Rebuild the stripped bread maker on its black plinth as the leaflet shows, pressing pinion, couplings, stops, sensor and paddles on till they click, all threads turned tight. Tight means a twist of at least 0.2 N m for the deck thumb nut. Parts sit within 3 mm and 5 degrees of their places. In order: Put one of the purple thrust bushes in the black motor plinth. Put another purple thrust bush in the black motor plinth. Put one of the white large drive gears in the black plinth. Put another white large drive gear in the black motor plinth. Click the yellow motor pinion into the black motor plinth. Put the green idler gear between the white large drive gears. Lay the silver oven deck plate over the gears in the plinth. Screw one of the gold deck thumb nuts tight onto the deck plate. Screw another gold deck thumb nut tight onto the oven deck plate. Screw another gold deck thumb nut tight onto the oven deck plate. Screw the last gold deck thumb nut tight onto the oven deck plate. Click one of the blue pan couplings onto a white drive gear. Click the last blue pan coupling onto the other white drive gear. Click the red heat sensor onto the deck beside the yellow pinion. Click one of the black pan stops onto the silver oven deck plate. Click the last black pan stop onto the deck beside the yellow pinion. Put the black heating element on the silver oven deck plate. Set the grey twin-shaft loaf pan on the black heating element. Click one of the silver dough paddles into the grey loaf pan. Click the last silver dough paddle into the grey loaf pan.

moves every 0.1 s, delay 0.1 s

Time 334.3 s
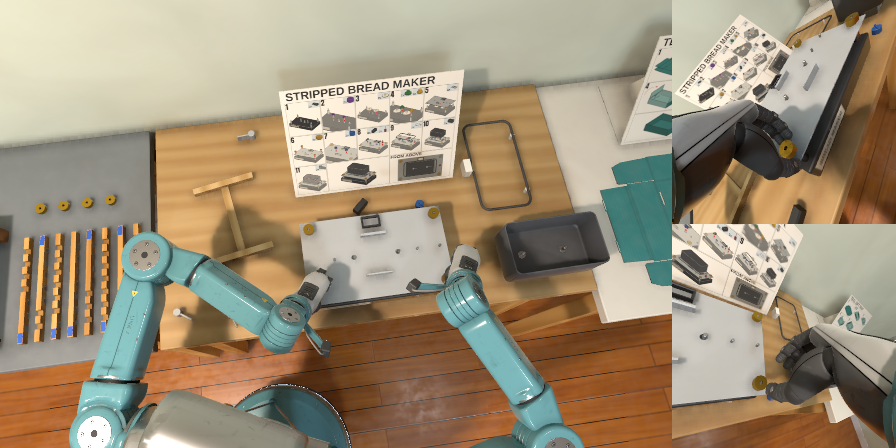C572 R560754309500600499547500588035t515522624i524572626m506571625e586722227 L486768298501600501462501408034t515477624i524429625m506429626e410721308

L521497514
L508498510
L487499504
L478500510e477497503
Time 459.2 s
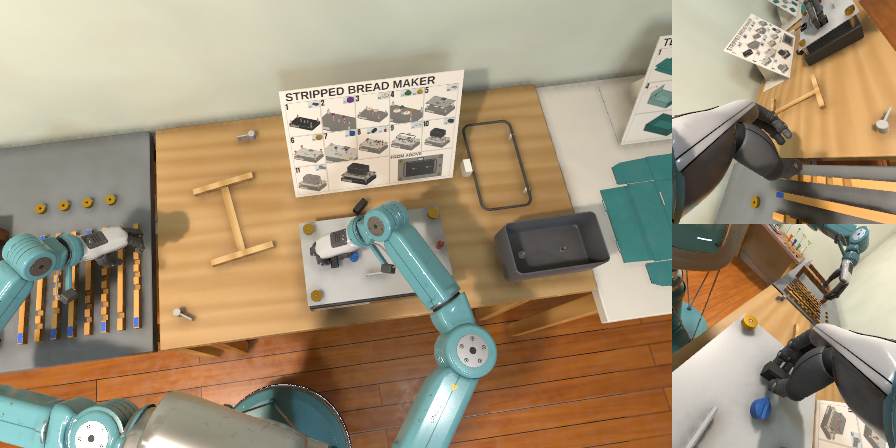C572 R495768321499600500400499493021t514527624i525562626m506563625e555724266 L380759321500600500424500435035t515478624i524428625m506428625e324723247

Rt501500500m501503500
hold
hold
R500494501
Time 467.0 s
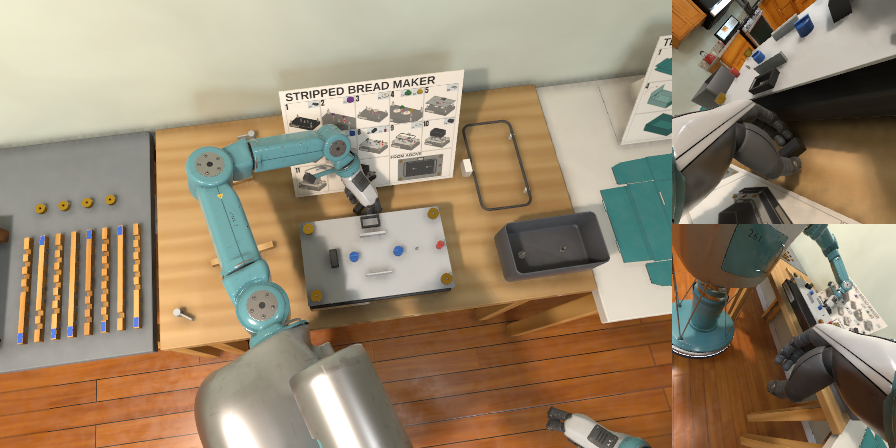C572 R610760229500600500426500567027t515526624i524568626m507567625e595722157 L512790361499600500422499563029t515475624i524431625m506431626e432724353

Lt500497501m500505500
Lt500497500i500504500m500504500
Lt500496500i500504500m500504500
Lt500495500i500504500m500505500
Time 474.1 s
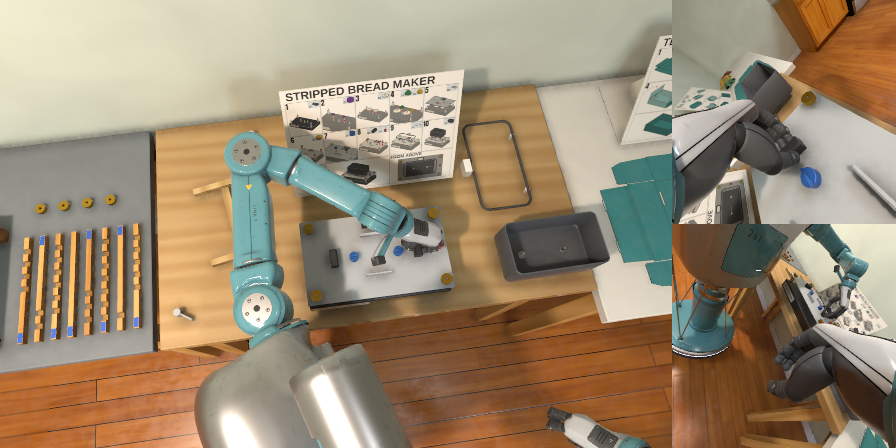C572 R610760229500600500426500567027t515526624i524568626m507567625e595722157 L544768327501600501400501500012t517467624i523440625m508442624e454720359

L499510500t500470487
L498512500
L498513501
L498515501t502470487m497514494
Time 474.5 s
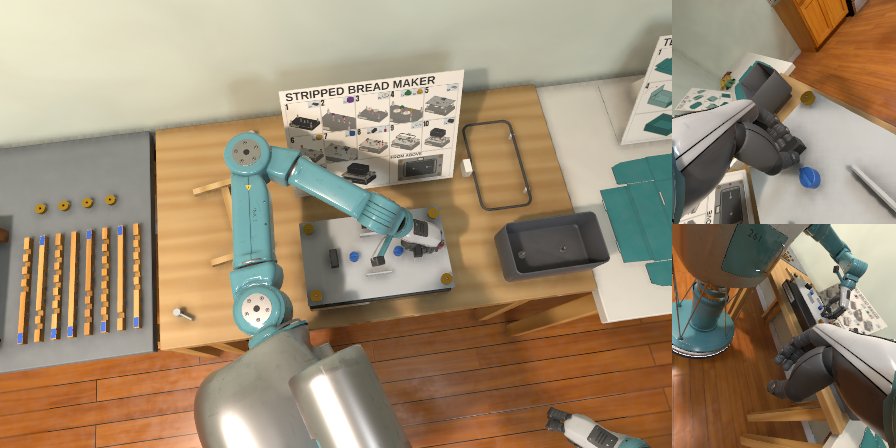C572 R610760229500600500426500567027t515526624i524568626m507567625e595722157 L544768327501600501400501500011t517467624i523440624m508442624e454720359

L501501501500500500500
hold
hold
hold
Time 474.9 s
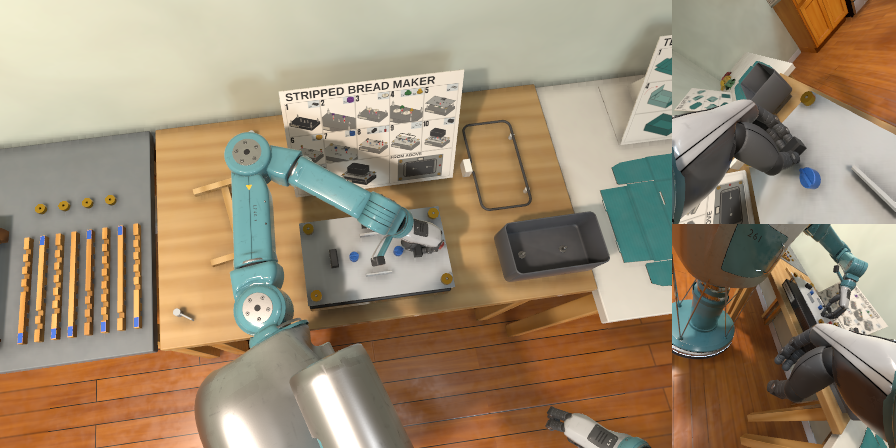C572 R610760229500600500425500567027t515526624i524568626m507567625e595722157 L544768327501600501400501500012t517468624i523440624m506442624e454720359

hold
hold
L500500500
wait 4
Lt501482494i499508497m500508496
Lt500498500i500501500m500501500
Lt500501500i500499500m500499500
Lt500501500i500498500m500498500
Lt500501500i500498500m500498500
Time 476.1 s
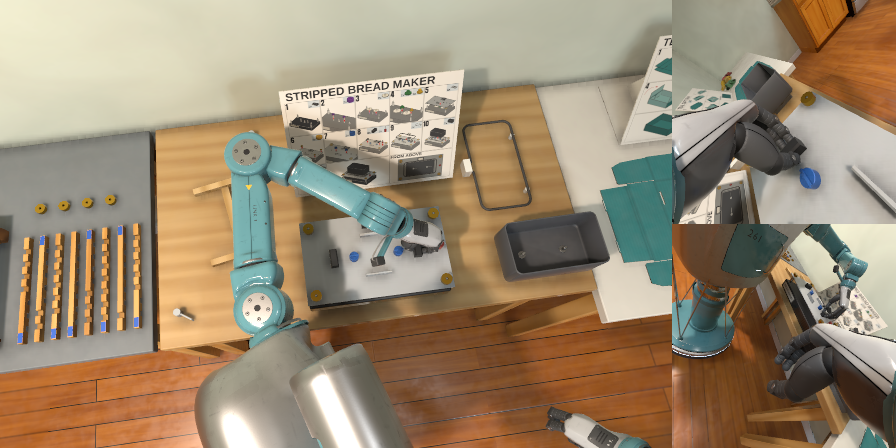C572 R610760229500600500426500567027t515526624i524568626m507567625e595722157 L544768327501600501400501500015t517470624i523439625m506440625e454720359

Lt500502500i500497500m500498500
Lt499505499i500495500m500493500
Lt499504500i501495500m500492500
Lt499502500i501498500m500491500
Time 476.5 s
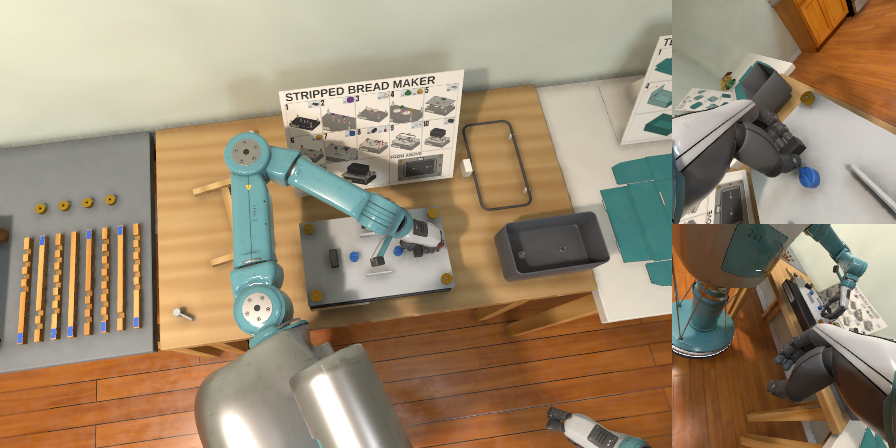C572 R610760229500600500425500567027t515526624i524568626m507567625e595722157 L544768327501600501400501500023t516474624i523433625m506437624e453720359

Lm500491501
Lm500491501
Lm500491502
Lt499501501i500500501m500490502
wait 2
L504499501t499503500i500499500m500489501
Lt499505500i500497500m500488501
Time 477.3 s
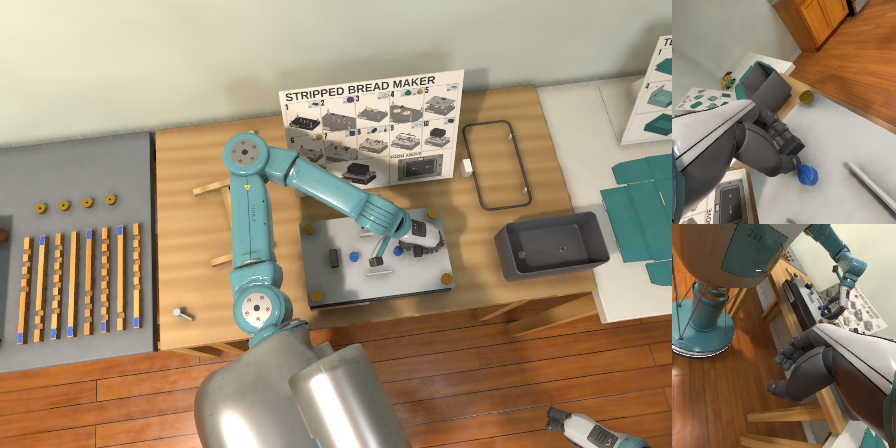C572 R610760229500600500426500567027t515526624i524568626m507567625e595722157 L543768327501600501400501500024t515473625i524433626m506434625e453720359

L504499502m500487501
Lt500506500m500487501
Lt500506500m500487501
Lt500507500m500487500
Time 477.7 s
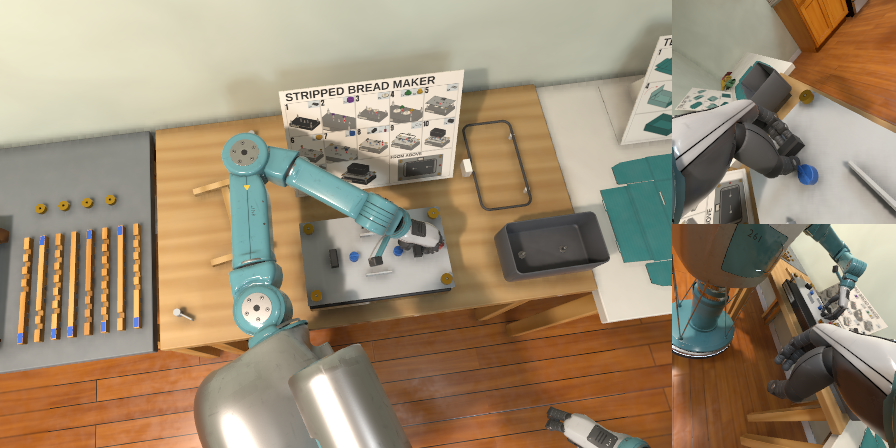C572 R610760229500600500426500567027t515526624i524568626m507567625e595722157 L543768327501600501400501500027t514473624i524430626m506432625e453720359

Lm500487501
Lt501507501m500486501
Lt501508501
Lt501502501i500502500m500497500
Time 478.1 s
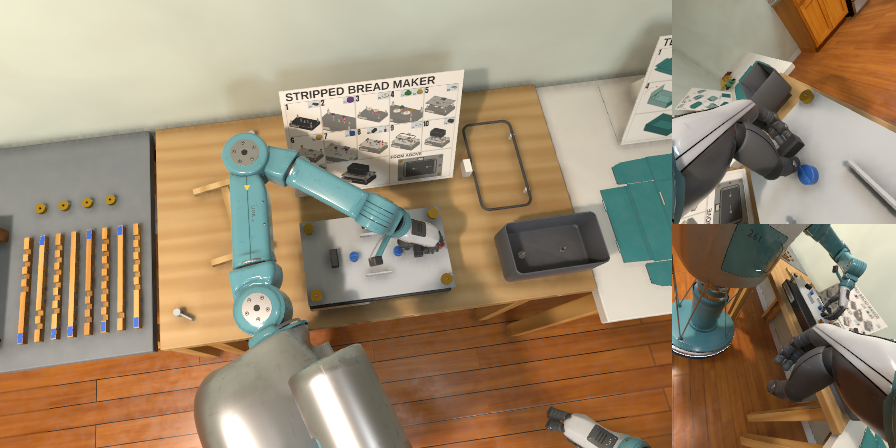C572 R610760229500600500426500567027t515526624i524568626m507567625e595722157 L543768327501600501400501500028t514474623i524430626m507431625e453720359

Lt501495500i500505499m500503499
Lt502483496i499511497m499509497
Lt503471490i498515495m499513495
Lt503475490i498513496m499511495
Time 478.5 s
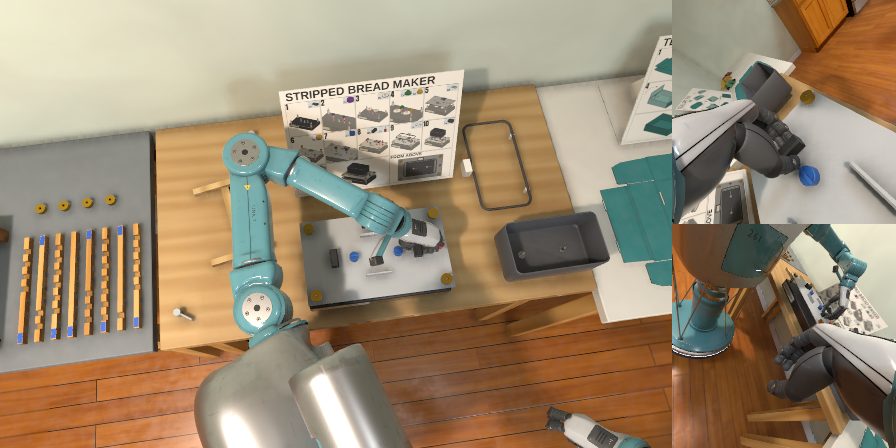C572 R610760229500600500426500567027t515526624i524568626m507567625e595722157 L544768327502600501400502500014t516467623i523437624m506439623e453720359

Lt499506502i501496502m500494503
Lt499508502i501495502m500493503
Lt499508502i501495502m501492503
L502499500i500498500
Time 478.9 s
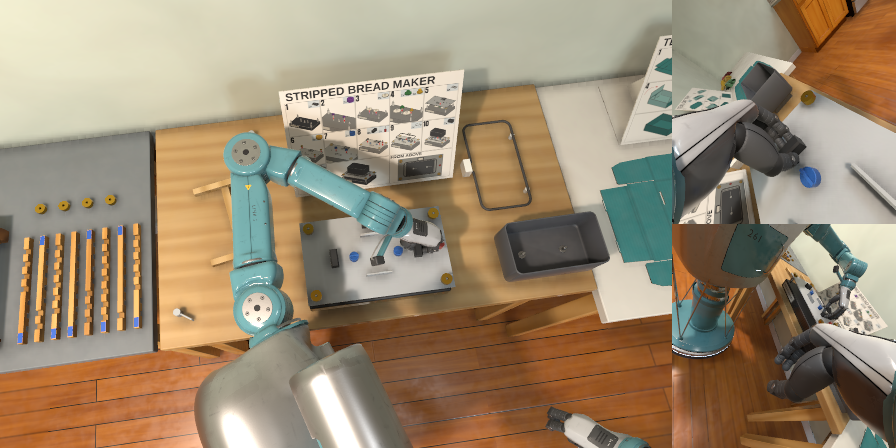C572 R610760229500600500426500567027t515526624i524568626m507567625e595722157 L544768328501600501400501500021t515472624i524434626m506437625e453720359

L502497500t500499500m500494501
L502495499i500501500m500494501
L502493500i500501500
L502490500
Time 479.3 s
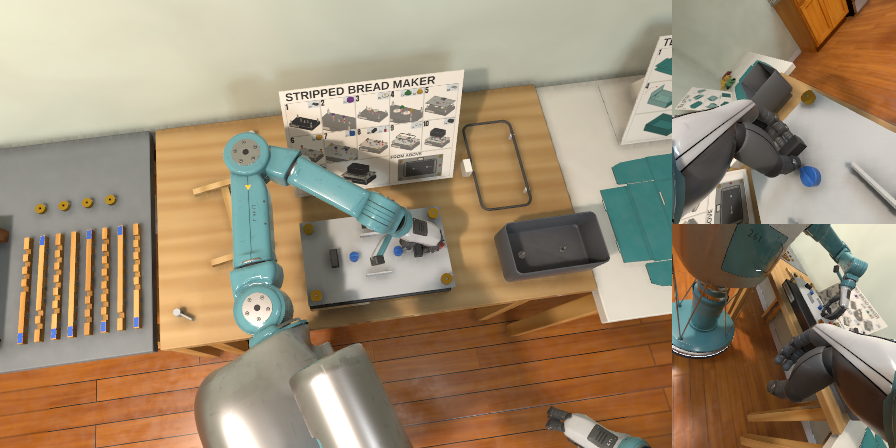C572 R610760229500600500426500567027t515526624i524568626m507567625e595722157 L544767328501600501400501500024t515473625i524434626m506434626e453720359

L502487500m500496500
L501485499m500502499
L500483499m500504499
L500483500
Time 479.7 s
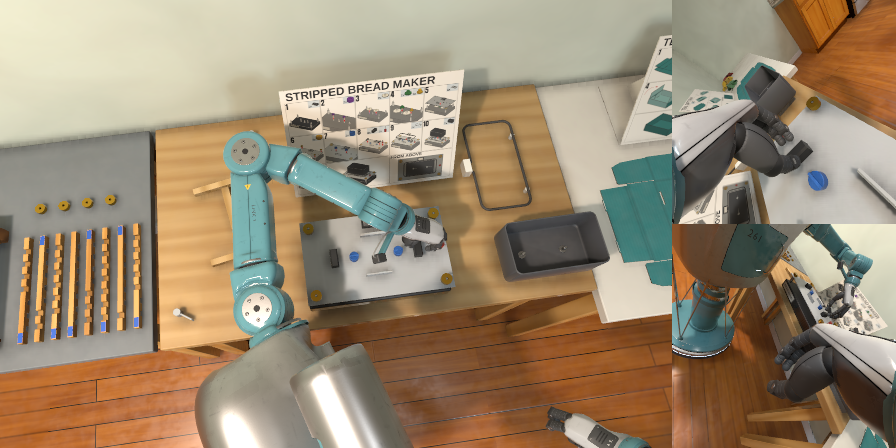C572 R610760229500600500426500567027t515526624i524568626m507567625e595722157 L545762327501600501400501500024t515472624i524434626m506431626e454718359

L500484500
L500487500m500501500
hold
hold
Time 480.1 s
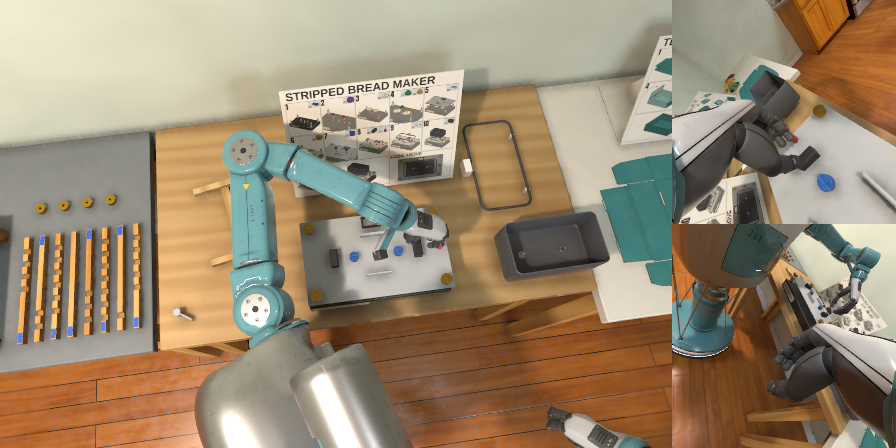C572 R610760229500600500426500567027t515526624i524568626m507567625e595722157 L545756327501600501400501500023t515472624i524434626m506434626e454717359

hold
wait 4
L499500500500503500500t500505500i500495500m500496500
L498500500500506500500
L496500500500510500500t500504500
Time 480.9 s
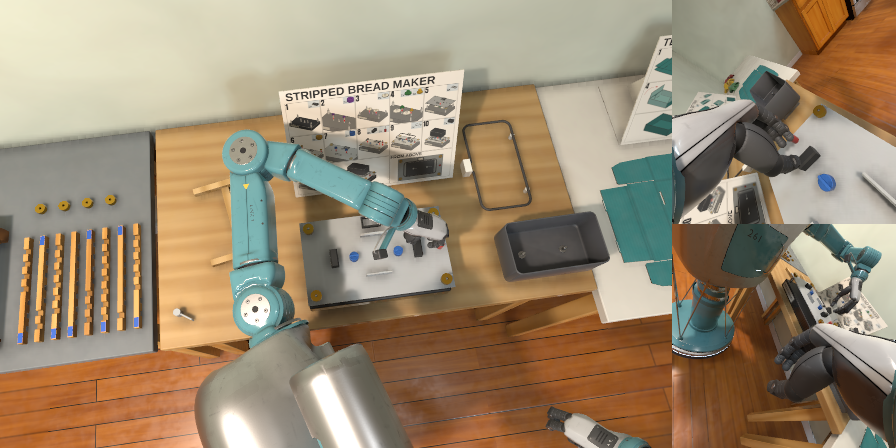C572 R610760229500600500426500567027t515526624i524568626m507567625e595722157 L544756327501600501400501503027t515474625i524432626m506432626e454717359

L495501499500515500500i500499500
L495501499499518500500m500499500
L495502499499518500500
L494502499500518500500
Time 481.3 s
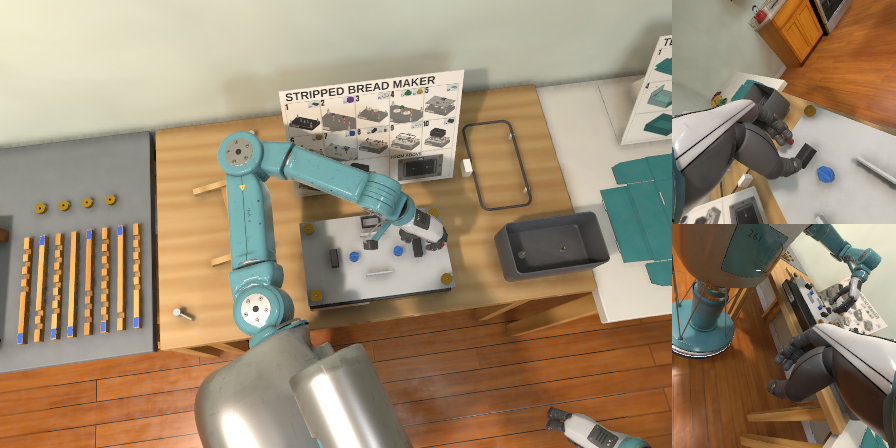C572 R610760229500600500426500567027t515526624i524568626m507567625e595722157 L542756327502600500403502525032t515477624i524430626m506430626e451718359

L494501499500519501500
L494501499500519501500
L495501499500519500500
L494502499500519500500
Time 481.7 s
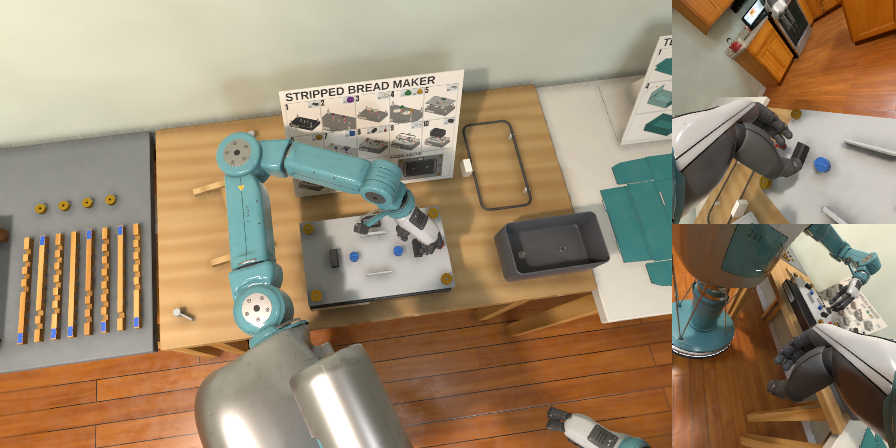C572 R610760229500600500426500567027t515526624i524568626m507567625e595722157 L540757327501600500413501550032t515477624i524430626m506430626e451719359

L494502499500519500500
L494501499500518501500e505498501
L495501499500518501500e507497501
L495501499501519500500
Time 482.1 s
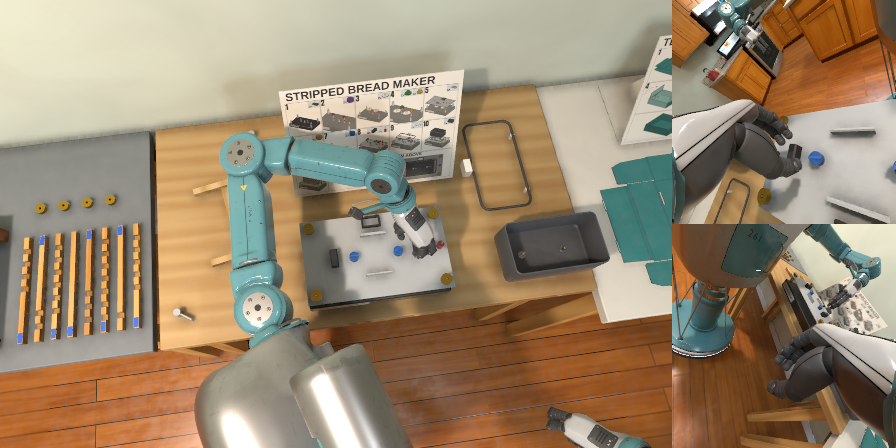C572 R610760229500600500426500567027t515526624i524568626m507567625e595722157 L537757326501600500430501571032t515477624i524430626m506429626e453719359

L494502499500519500500
L494502499500519501500
L494502499500518501500
L495501499500518500500
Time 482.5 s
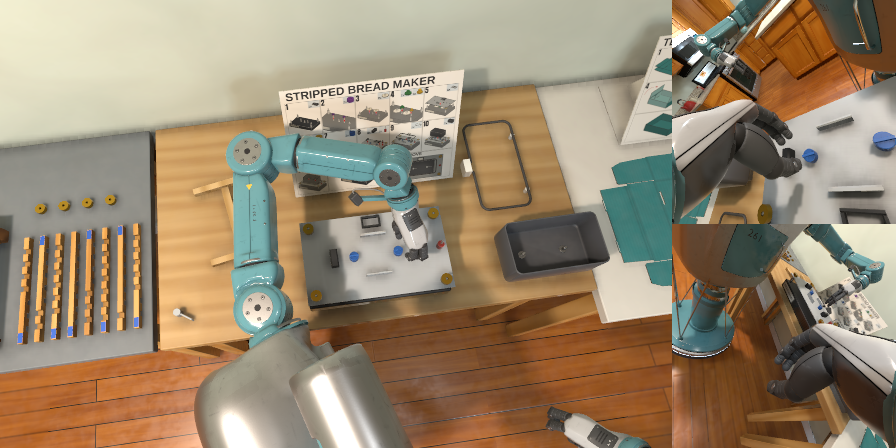C572 R610760229500600500426500567027t515526624i524568626m507567625e595722157 L535758326500600500453500588032t515477624i524430626m506429626e457719359

L495501499500516500500
L496503499501512501500
L498505500501507501500
L499504500500504500500
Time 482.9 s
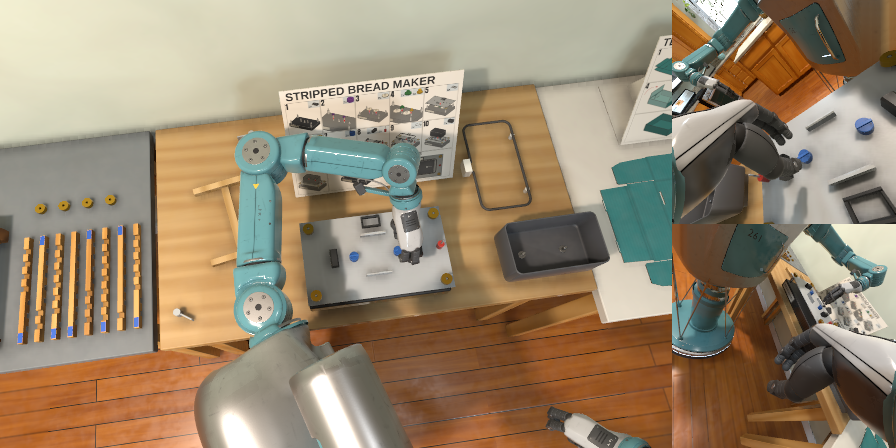C572 R610760229500600500426500567027t515526624i524568626m507567625e595722157 L533759326500600500471500596032t515477624i524430626m506429626e460720360

hold
hold
hold
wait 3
L500506500
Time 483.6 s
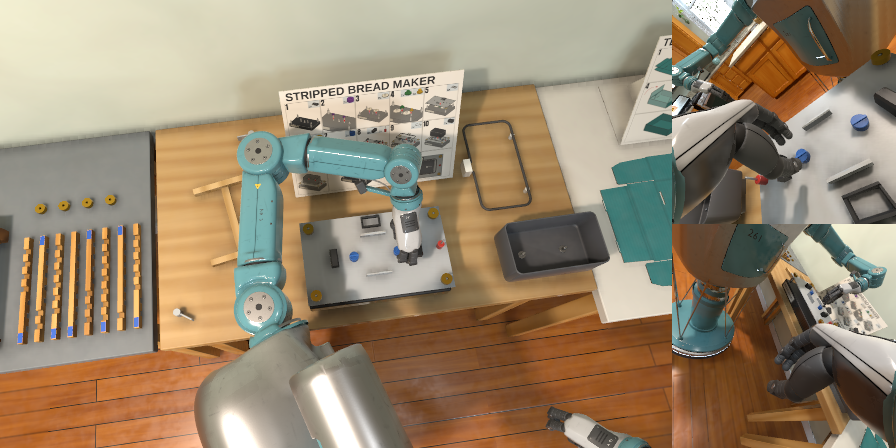C572 R610760229500600500426500567027t515526624i524568626m507567625e595722157 L533759326500600500474500596032t515477624i524430626m506429626e461720360

L500513500
L500518500
L500518500
L500514500e499500500
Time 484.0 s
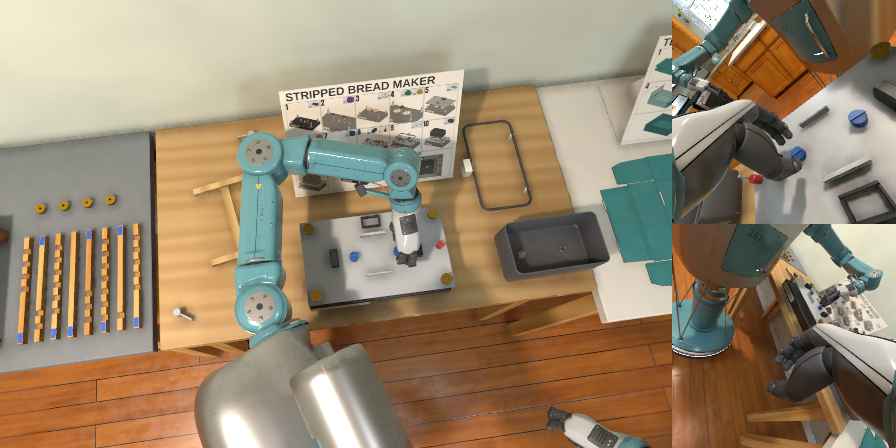C572 R610760229500600500426500567027t515526624i524568626m507567625e595722157 L533765326500600500474500596032t515477624i524430626m506429626e460722360

L500509500
hold
hold
hold
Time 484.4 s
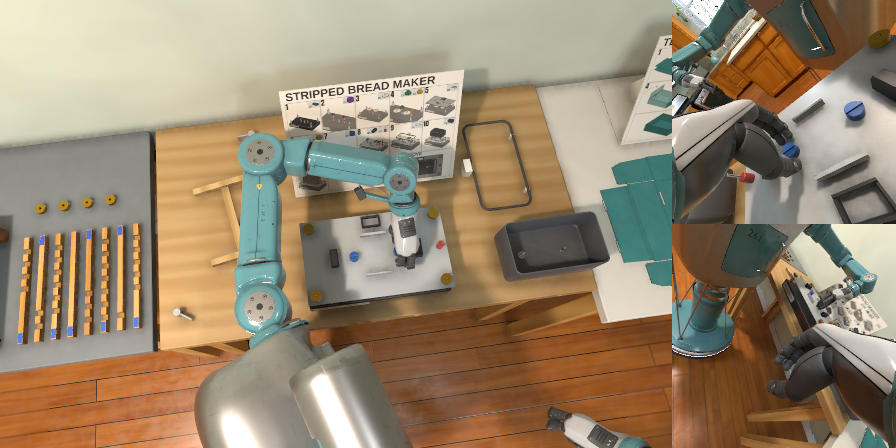C572 R610760229500600500426500567027t515526624i524568626m507567625e595722157 L533768326500600500474500596032t515477624i524430626m506429626e460722360

Lt500494500i500506500m500506500
hold
Li500506500m500506500
Lt500495500i500506500m500506500
Lt500496500i500506500m500506500
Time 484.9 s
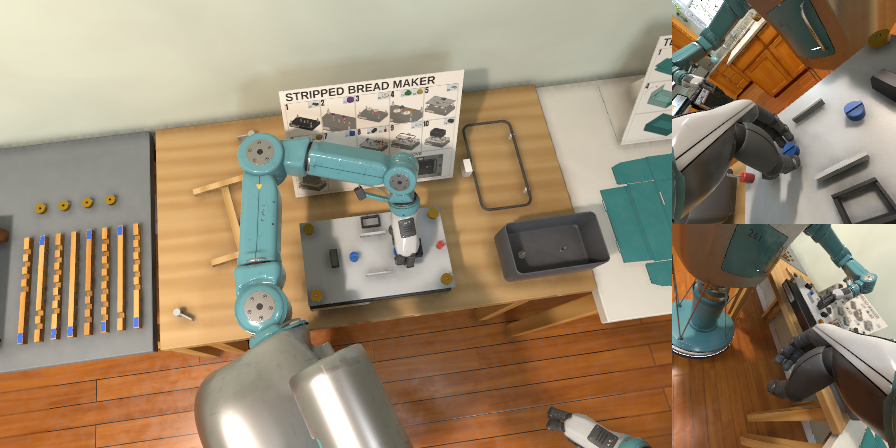C572 R610760229500600500426500567027t515526624i524568626m507567625e595722157 L533768326500600500474500596020t515471625i524436626m506436626e460722360

Lt500501500i500506500m500506500
Lt500498499i500502499m500502499
Lt501489497i499505498m500504497
Lt502479494i498508497m499508496
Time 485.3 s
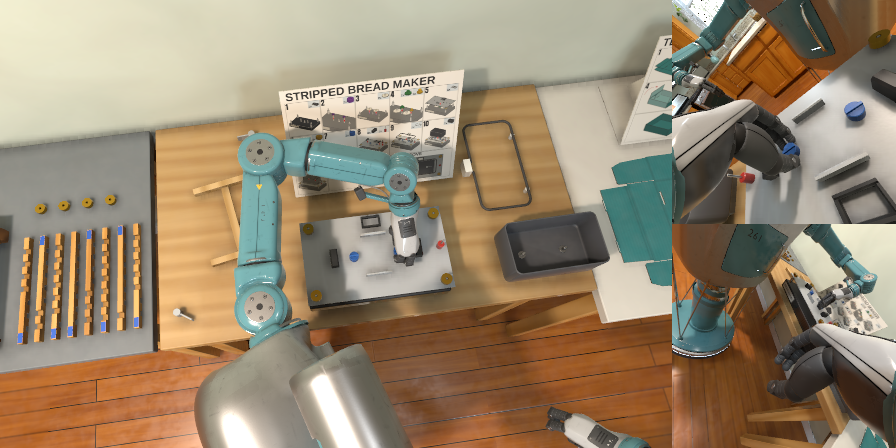C572 R610760229500600500426500567027t515526624i524568626m507567625e595722157 L533768325500600500474500596016t515471624i524440626m507440626e460722360

Lt503475491i498511496m499511495
hold
Li498512496m500511495
Lt502477492
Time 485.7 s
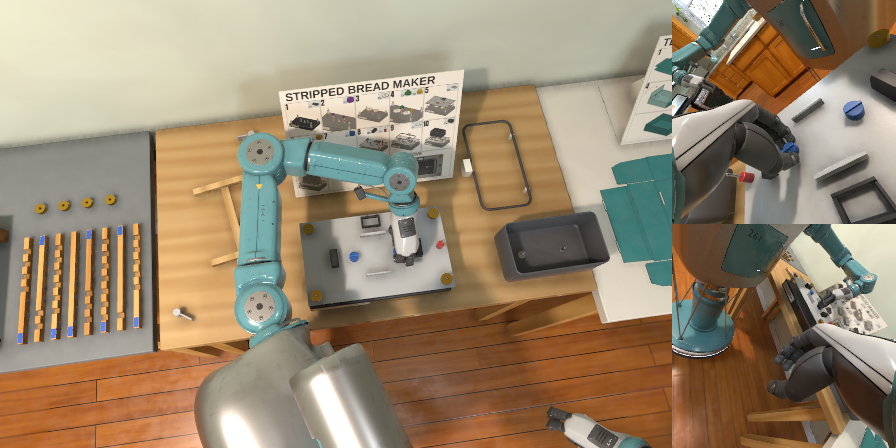C572 R610760229500600500426500567027t515526624i524568626m507567625e595722157 L533768326500600500473500596013t516468624i525440626m507440625e460722360

Lm499512495
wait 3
L500501500500503500500
L500501500500506500500
L501502499500508501500
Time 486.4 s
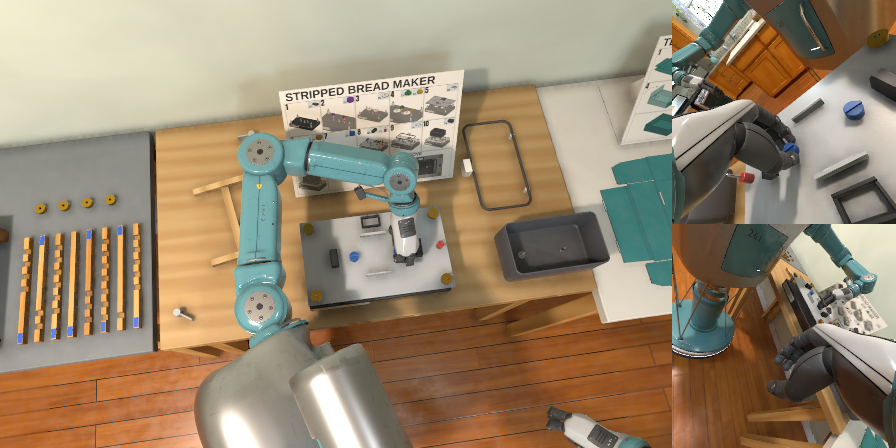C572 R610760229500600500426500567027t515526624i524568626m507567625e595722157 L533768326500600500476500597013t516468624i524440626m506440625e461722360

L501502499500508501500
L500502499500505500500
hold
Lt500477491i497512495m500509495
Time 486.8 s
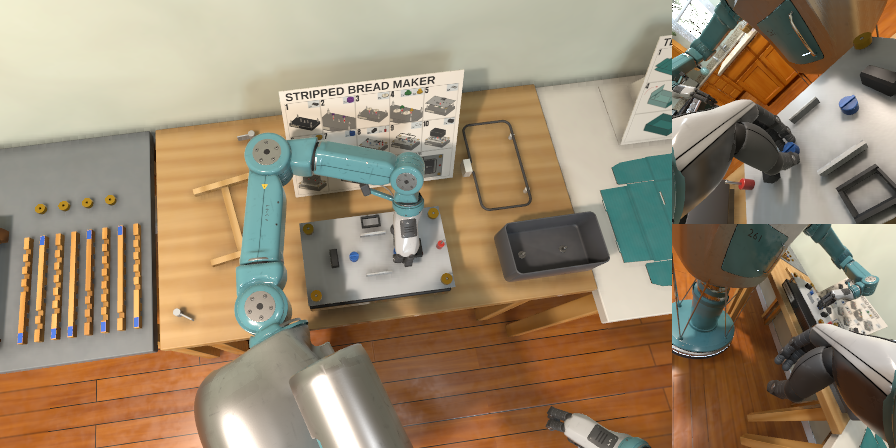C572 R610760229500600500426500567027t515526624i524568626m507567625e595722157 L533768326500600500485500599013t516469624i524440626m505442625e463722360

hold
hold
L500502500500504500500
L501501500500507500500
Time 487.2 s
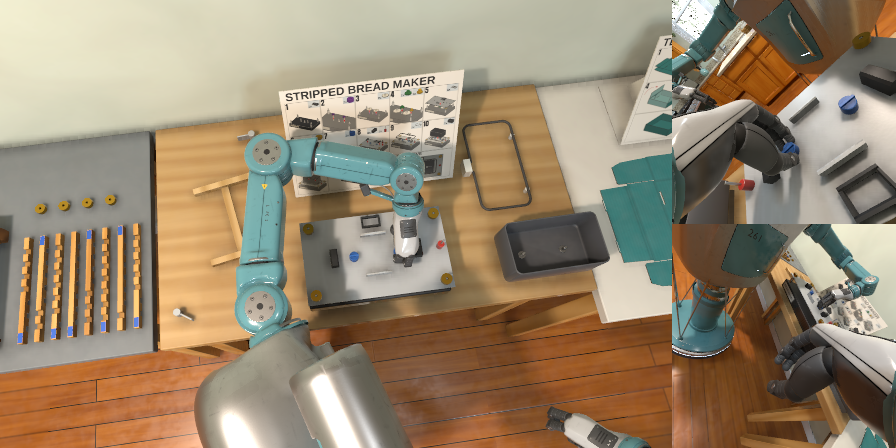C572 R610760229500600500426500567027t515526624i524568626m507567625e595722157 L533769325500600500485500599013t515469624i524441625m506441625e464722360

L501501500500508500500
L501501500500507500500
L501501500500505500500
hold
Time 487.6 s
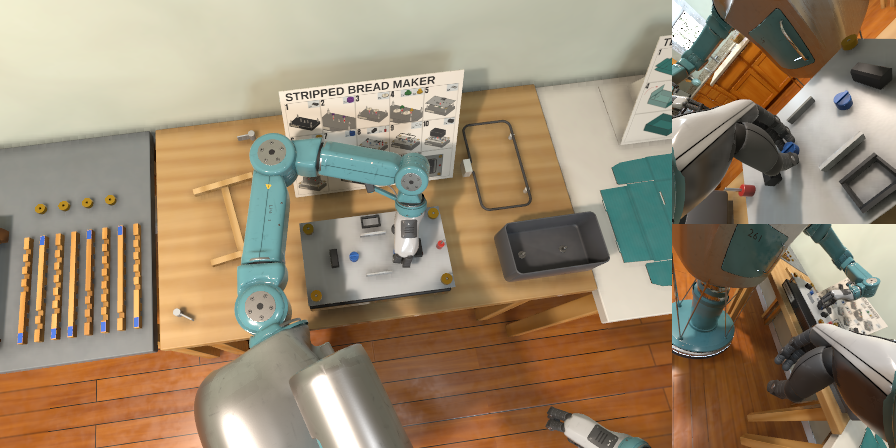C572 R610760229500600500426500567027t515526624i524568626m507567625e595722157 L533769325500600500496500600012t515468624i524440625m506442624e467722360

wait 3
L500500500t500488496i499506498m500504498
L500499500t500501500i500501500m500501500
Li500499500m500499500
Lt500501500i500498500m500499500
Lt500501500i500498500m500498500
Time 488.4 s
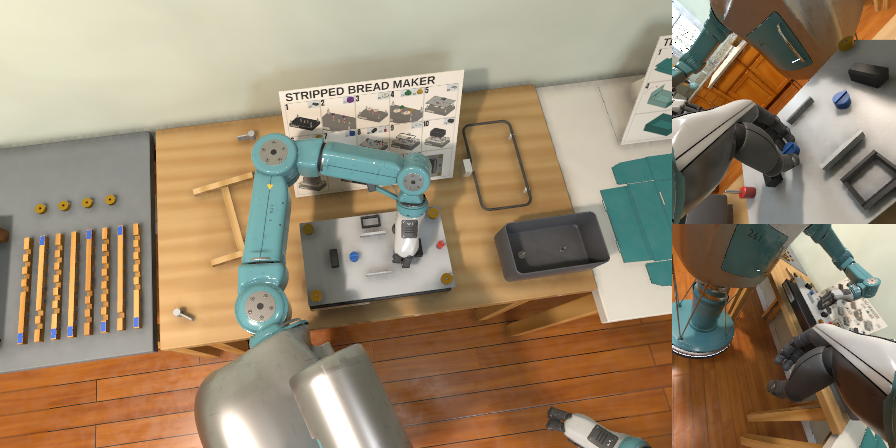C572 R610760229500600500426500567027t515526624i524568626m507567625e595722157 L533769325500600500497500600017t515471624i524438625m506440625e467722360

Lt500502500i500497500m500497500
Lt500506500i500493500m500491500
Lt500505500
Lt500503500i500496500
hold
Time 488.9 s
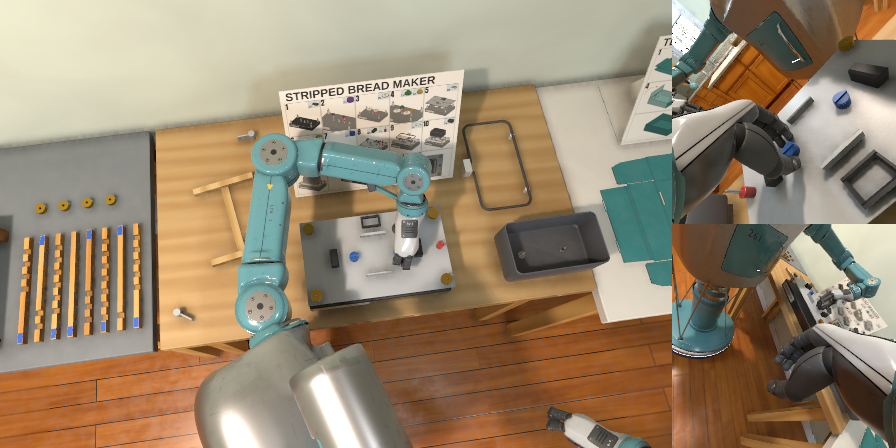C572 R610760229500600500426500567027t515526624i524568626m507567625e595722157 L533769325500600500497500600029t515476624i524431626m506431625e467722360

L500494500
L501485500m501500500
L505474505500497500500
L511467511500492500500
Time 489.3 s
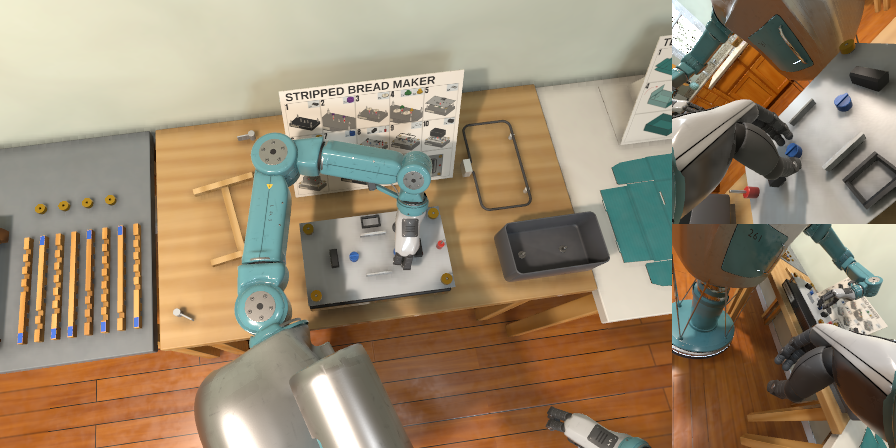C572 R610760229500600500426500567027t515526624i524568626m507567625e595722157 L533764326500600500497500600030t515476624i524431626m506430625e467721360

L518475519500487500500
L524491526500484500500e509492499
L527503530500481501500
L529507531501480500500
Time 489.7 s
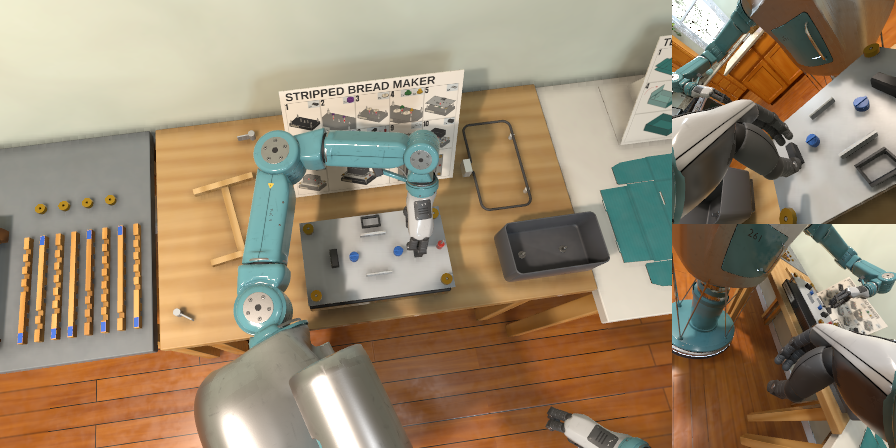C572 R610760229500600500426500567027t515526624i524568626m507567625e594722157 L542756335500600500477500597030t515476624i524431626m507430625e471718359

L529508530501480500500
L529508530501480499500
L528508531500480499500
L528508531500481500500
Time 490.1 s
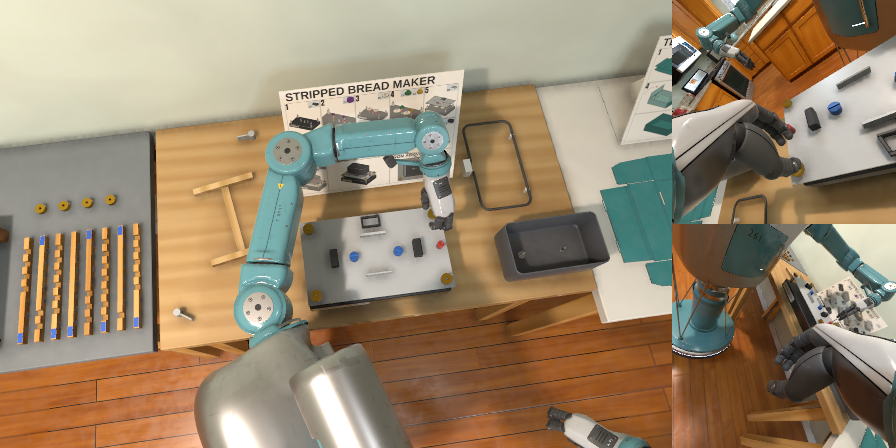C572 R610760229500600500426500567027t515526624i524568626m507567625e595722157 L554760347499600500450500586030t515476624i524431626m507430625e477719358

L528508530501481500500
L528508529501480499500e516498496
L524508528501480499500
L520507527501480500500
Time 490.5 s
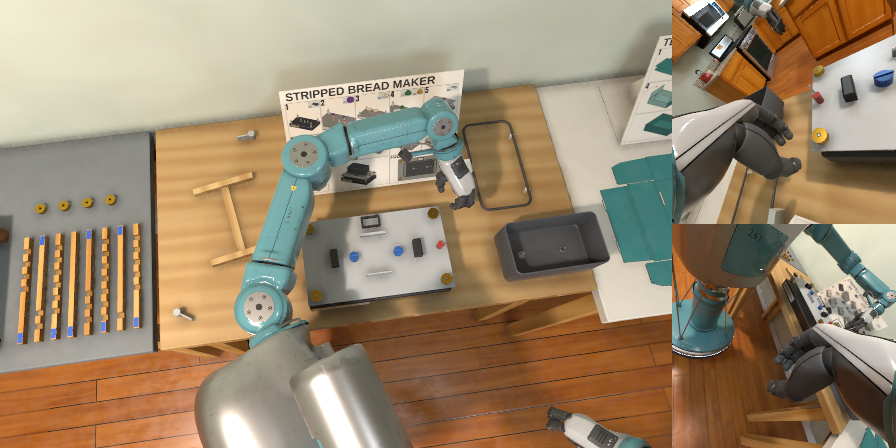C572 R610760229500600500426500567027t515526624i524568626m507567625e595722157 L566763360499600499427500569030t515476624i524431626m507430625e485719357

L517508524501480500500
L514508522501480500500
L512508520501480499500
L511508521500480499500
